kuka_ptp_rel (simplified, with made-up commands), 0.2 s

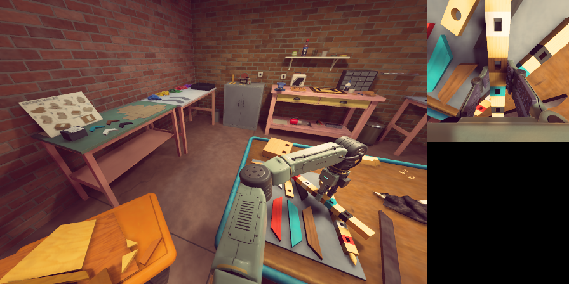R joints 8 87 76 66 -83 -101 80, 716 -409 70, -2 -1 -100, 47 -88 0, 31. Torso joints 621. Base. Head 7 31. Camera 245 11 594, 85 11 -52, 13 -99 0

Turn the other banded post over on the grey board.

PTP_REL {A1 0.04, A2 1.29, A3 1.02, A4 -0.49, A5 -1.44, A6 0.57, A7 -8.42}
GRIP(0.0)
SET_torso({t1 -5.3})
